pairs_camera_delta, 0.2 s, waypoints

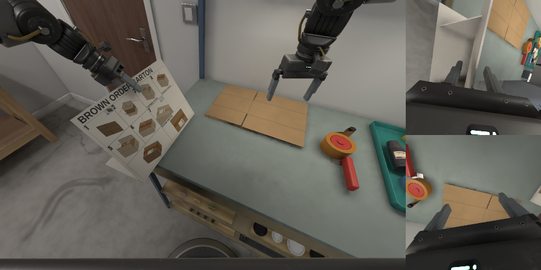R 274 -124 498, 0 65 76, -100 0 0, 110. L -250 -162 565, 57 44 70, 79 -5 -61, 50. Base. Head 0 49. Camera 1406, 0 -65 -76

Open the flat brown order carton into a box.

R: position x=+0 y=+0 z=+0 | L: position x=-28 y=-23 z=-35 rotation rx=-0.2 ry=+0.0 rz=+0.0 | base forward=+0 left=+0 turn_left=+0.1 | head pan=-0.2 tilt=-0.7
